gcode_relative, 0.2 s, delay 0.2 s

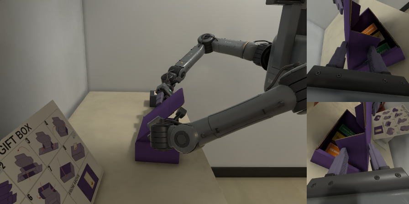R 553 -99 137, 19 91 -35, 66 15 74, 49. L 583 136 137, -5 -93 -35, -59 31 -74, 49. Base. Camera 655 909 510, -5 -94 -33, -100 5 3

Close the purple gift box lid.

T1 G91 G1 X-0.1 Y-15.3 Z0.3 A0.4 B2.4 C-0.5 S52.0
T2 G91 G1 X0.0 Y0.0 Z0.0 A0.0 B0.0 C0.0 S49.1
